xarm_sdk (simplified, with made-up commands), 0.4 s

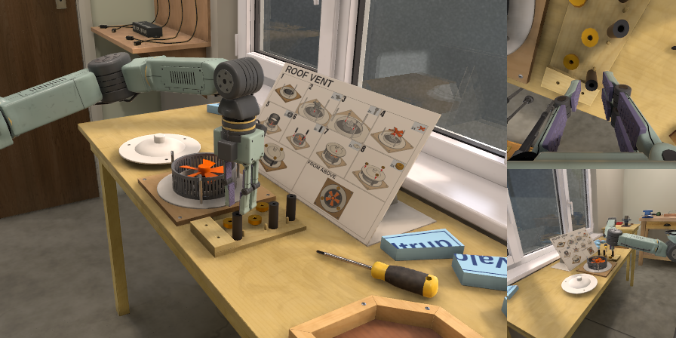R 709 -268 96, 0 0 -100, 44 -90 0, 31. Base. Camera 264 -1075 568, 47 79 -40, 86 -50 1
arm.set_servo_cartesian([709.1, -267.6, 95.6, 180.0, -0.1, 26.0])
arm.set_gripper_position(219)
base.move(0.0, 0.0, 0.0)

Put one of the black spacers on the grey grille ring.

arm.set_servo_cartesian([710.0, -267.4, 71.3, 180.0, -0.1, 26.0])
base.move(0.0, -0.2, 0.0)
